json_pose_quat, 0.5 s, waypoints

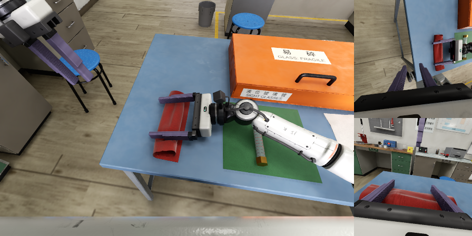R 451 58 27, 14 96 -26, 99 -14 0, 127. L 483 258 162, -5 -34 -94, -14 -93 34, 44. Base. Head 0 55. Camera 142 0 459, 57 0 -82, 0 -100 0
{"right": {"position": [0.451, 0.058, 0.027], "rotation": [0.399, -0.600, -0.520, -0.459], "gripper": 0.127}, "left": {"position": [0.483, 0.258, 0.162], "rotation": [0.174, 0.982, -0.074, -0.011], "gripper": 0.044}, "base": [0.000, 0.000, 0.000], "head": [-0.001, 0.959]}

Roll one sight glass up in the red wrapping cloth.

{"right": {"position": [0.453, 0.071, 0.024], "rotation": [0.400, -0.601, -0.519, -0.458]}}
